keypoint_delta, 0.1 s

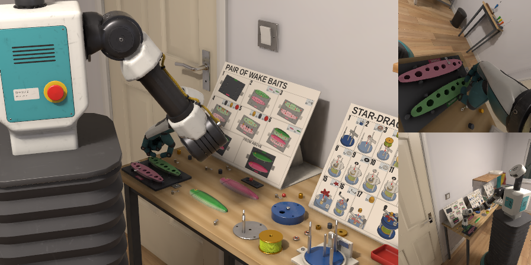R -140 805 1777, 2 100 8, -96 0 29, 4, tips 18 33 106, 18 61 108, 6 43 74, -10 40 66, -22 39 59. Base. Camera 837, -1 38 93, 100 2 0

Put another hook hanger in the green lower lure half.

R526501525498500495497500490t500500500i500500500m500500500r500500500l500500499 B500500500
